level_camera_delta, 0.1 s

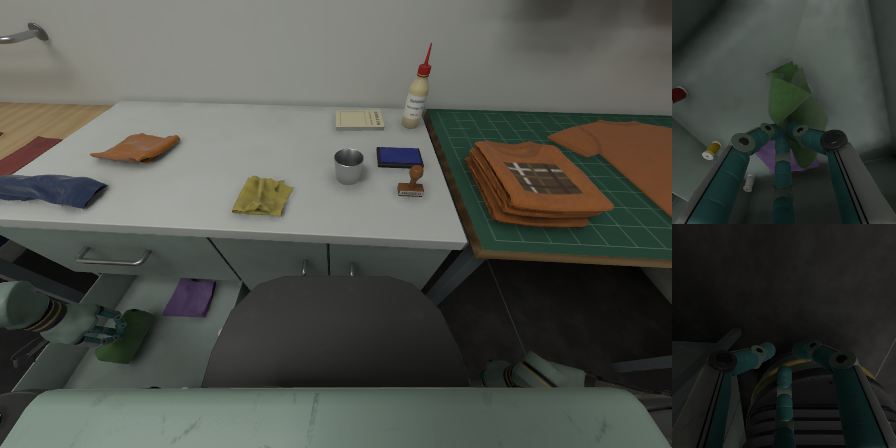R 419 783 36, 0 100 0, -50 0 -87, 24, tips 0 -20 147, 18 10 146, -17 10 147. L -583 646 143, 13 99 3, -99 13 5, 0, tips 0 11 147, 6 -4 148, -5 -4 148. Base. Head 0 52. Camera 763, 0 79 62, 100 0 0

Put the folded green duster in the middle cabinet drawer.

R500500500500500500499t500500500i501501500m500500500 L522504498499500505515t500481489i477514482m521514483 B500500500
